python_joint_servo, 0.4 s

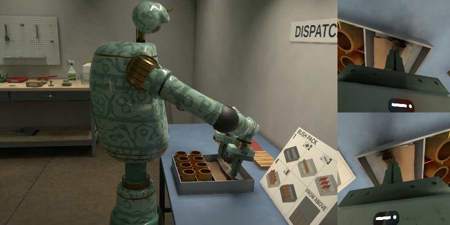R joints 65 20 -92 73 108 -95 -7, 422 -105 68, -23 0 -97, -97 -1 23, 2. L joints 45 14 -60 73 94 -121 0, 417 92 66, -23 0 -97, 97 1 -23, 3. Torso joints 480. Base. Camera 16 -1267 634, 10 96 -24, 100 -10 1
right.servo_j([1.127, 0.344, -1.611, 1.279, 1.878, -1.657, -0.122])
right.gripper.move(0.002)
left.servo_j([0.792, 0.242, -1.051, 1.282, 1.644, -2.109, 0.003])
left.gripper.move(0.003)
torso.move(0.480)
base.move(0.000, 0.000, 0.000)

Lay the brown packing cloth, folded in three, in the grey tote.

right.servo_j([1.103, 0.320, -1.619, 1.218, 2.001, -1.727, -0.140])
right.gripper.move(0.000)
left.servo_j([0.788, 0.225, -1.069, 1.219, 1.774, -2.176, 0.029])
left.gripper.move(0.004)
